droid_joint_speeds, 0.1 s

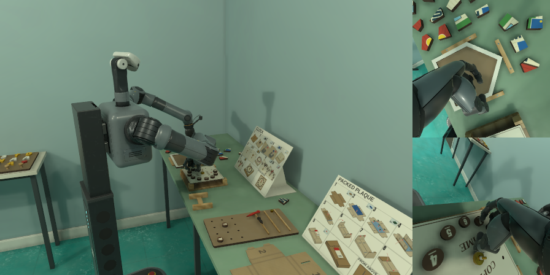R joints 58 19 -70 84 89 -60 -52, 456 140 52, 1 1 -100, -44 90 1, 15, tips 17 24 107, 26 68 109, 6 43 75, -13 40 67. L joints 72 77 -94 90 102 -53 111, 601 355 107, 8 -70 -71, -8 -71 70, 14, tips 17 -25 107, 26 -68 109, 6 -44 74, -13 -40 67. Torso joints 706. Base. Camera -291 -1381 830, 46 83 -32, 87 -49 -2

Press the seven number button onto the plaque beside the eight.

[0.05, -0.17, 0.04, -0.31, 0.19, -0.17, -0.42, 0.84, 0.000, 0.000, 0.000, 0.000, 0.000, 0.000, 0.000, 0.000, 0.000, 0.000, 0.000, 0.000, 0.00, -0.02, 0.00, -0.03, 0.01, 0.00, -0.01, 0.85, 0.000, 0.000, 0.000, 0.000, 0.000, 0.000, 0.000, 0.000, 0.000, 0.000, 0.000, 0.000, 0.000, 0.000, 0.000, 0.00]
